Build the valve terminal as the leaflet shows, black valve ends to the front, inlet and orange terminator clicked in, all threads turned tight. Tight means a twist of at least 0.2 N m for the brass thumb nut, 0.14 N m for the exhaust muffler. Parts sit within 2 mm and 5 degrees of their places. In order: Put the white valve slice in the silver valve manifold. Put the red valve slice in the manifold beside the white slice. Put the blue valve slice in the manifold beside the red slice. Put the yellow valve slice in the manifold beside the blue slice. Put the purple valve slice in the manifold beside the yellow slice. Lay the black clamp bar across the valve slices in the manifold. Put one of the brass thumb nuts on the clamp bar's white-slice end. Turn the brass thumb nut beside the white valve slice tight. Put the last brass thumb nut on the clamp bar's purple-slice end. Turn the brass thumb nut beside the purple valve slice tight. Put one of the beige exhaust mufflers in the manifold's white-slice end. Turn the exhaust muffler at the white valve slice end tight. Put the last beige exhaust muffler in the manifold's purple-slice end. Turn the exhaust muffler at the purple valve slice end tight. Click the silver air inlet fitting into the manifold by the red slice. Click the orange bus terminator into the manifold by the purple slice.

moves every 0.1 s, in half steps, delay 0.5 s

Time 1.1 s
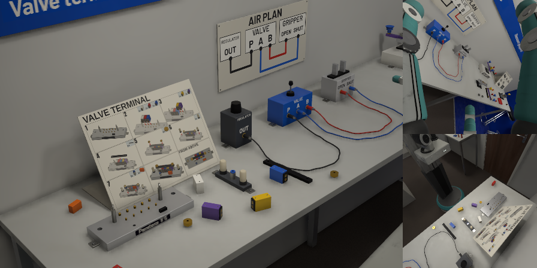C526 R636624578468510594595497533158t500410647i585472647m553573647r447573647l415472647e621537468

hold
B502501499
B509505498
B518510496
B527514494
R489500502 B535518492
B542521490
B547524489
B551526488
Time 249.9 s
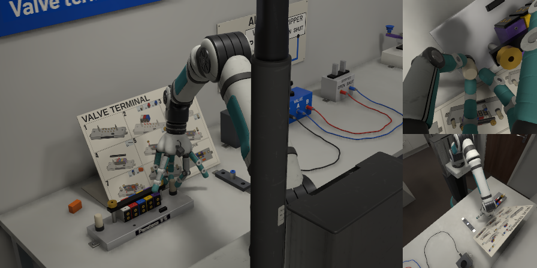C526 R470712605491597477423508563024t500480646i604466637m512516647r489517647l393465634e508596539

R501498496500502500500t500513493i496502503m492489493r508489493l506502505
R503496497500510500500t500520488i496501503m488484489r511484489l506502505
R503496497500520500500t500524484i497501502m486481485r514481485l506502505
R503496497500528500500i499500501r514480485l506502505
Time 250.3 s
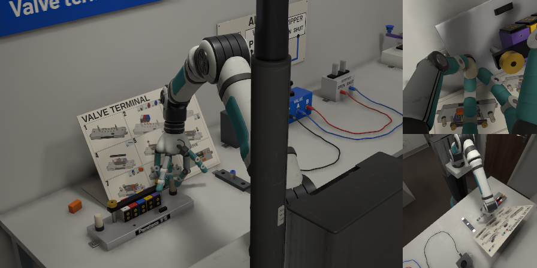C526 R470712605492597477418507557017t500483647i610464632m510514647r491513648l388463629e507596540

R503496497500534500500i499500500m485481485l506502504
R503496497498538500500r512479485l506502504
R501496496500538500500t500522485m483482484r510478485l506502504
R501496496500538500500m481482484l507502504
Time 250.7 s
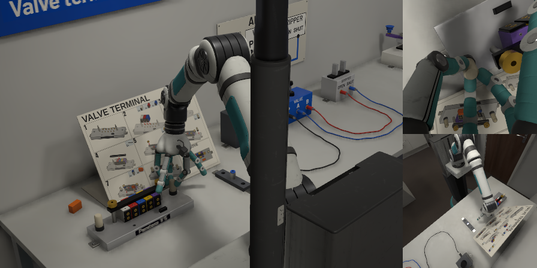C526 R470713605491597478421507561015t500485646i602467639m510513647r492513647l394465634e507596539

R501496496500536502500r508478486l507502504
R501496496500528502500i504499497l506502503
R500494498500520500500t501522485m479483483r507477485l505502503
R499494498500516500500
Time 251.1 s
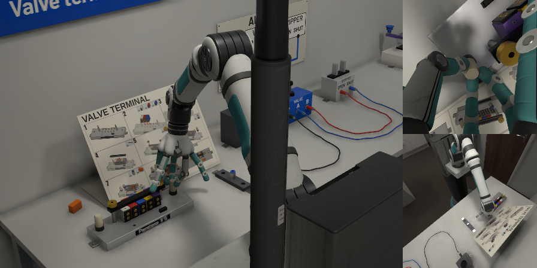C526 R471713605486597480439508579015t500486646i597468642m513512647r495514647l401468639e509594539

R499494498500514500500t501521485m477484483r505475485
R499494498500514500500t501521485
R499494498500514500500t501521486
R500494498500514500500t501521486m477485483r505475485
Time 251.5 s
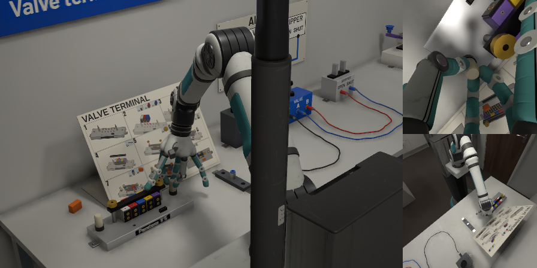C526 R471713605482597484459507591016t500486645i595469643m514511647r496515646l409470644e511592537

R500494498500514500500t502521486m476485483r504475485
R500494498500514500500t502521486
R500494498500514500500t502521486r504474485
R500494498500514500500t502521486m475485482r503474485
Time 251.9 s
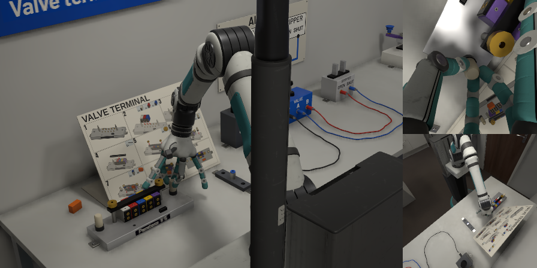C526 R471713605481597485467508594015t500486645i595469643m513511647r496515647l411471645e511591536

R500494498500514500500t502521486m474486482
Rt502521486r502473485
Rt503520487m473486482
Rt503520487m473487482
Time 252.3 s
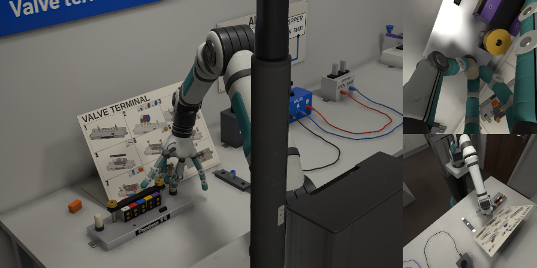C526 R471713605480597487477508597015t500486645i595469643m514511647r496515647l411471645e511590536

Rt503520487r502472485
Rt502516490i504499498m480487486r505479488
Rt501506497i501500499m493496497r501493497
Rt500499500i499500500m500501500r499500500
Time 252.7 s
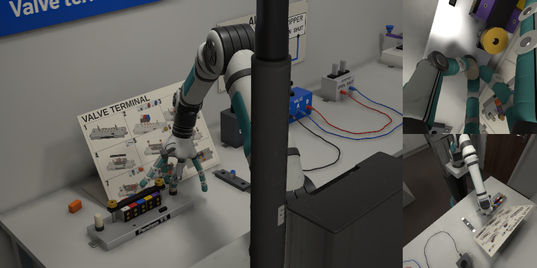C526 R471713605479597488481508598015t500486645i595469643m514511647r496515647l411471645e511590535

Ri499500501m500501500r499500500
R500496498t500500499r499500499
Rt500500499m500501499r499500499
Rt500498499i502499499m501503499r497502499l496499498
Rt500497500i503499498r496502500
Rr497501500
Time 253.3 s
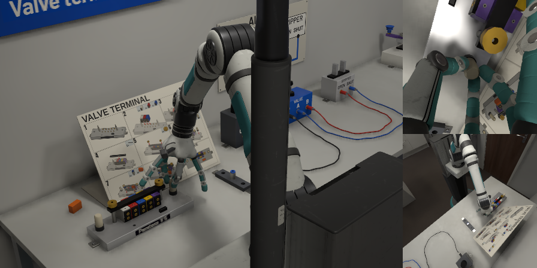C526 R471712605479597489482508598019t500484646i595469643m515512648r496517647l411471645e512590535

Ri506498496m499501500r497500500l492497495
R500494498t500500501i509497493m497501500r498499500l487496492
R502484499t500500501i507498495m497501500r498498500l487496491
R506466500504498501500t500499501i510497492r498498500l488496491
R514450503508490500500t500497500i509497493m500502500r497500500l492497493
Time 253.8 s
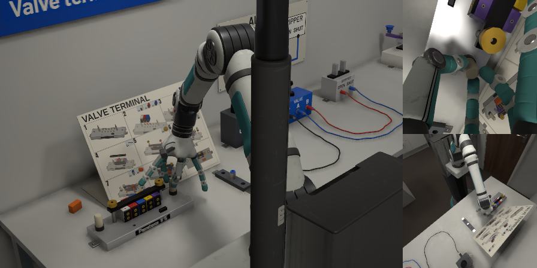C526 R471712605479597489483508598023t500482645i597468642m516514647r493518646l408470644e512590535

R534448513526470494500i506498495m500502500r498501500l494498494
R555454520546450489500i504499496r498502500
R566466525554436483500t500499500i504499496l498499498
R573478529551428478500l498499499
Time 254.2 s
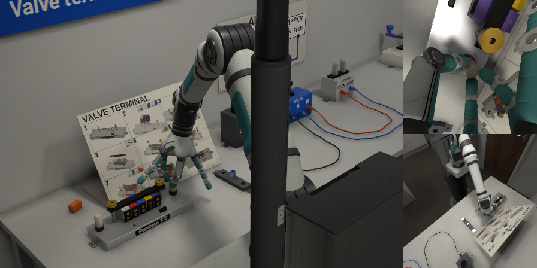C526 R471711605479597489483508598024t500481646i602467639m514516647r490518646l397467637e512589534

R578490535539422475500
R581500539526418470500
R584510542513416466500
R586520543503418464500
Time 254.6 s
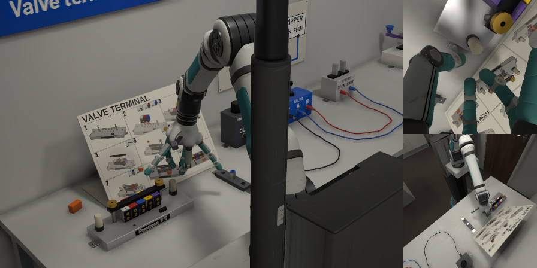C526 R477701608483598504462489592028t500478646i609464632m513518647r487518646l389464630e516581526

R581532539501428463500
R573542531502442468500
R552544522504462478500
R532540512503480488500
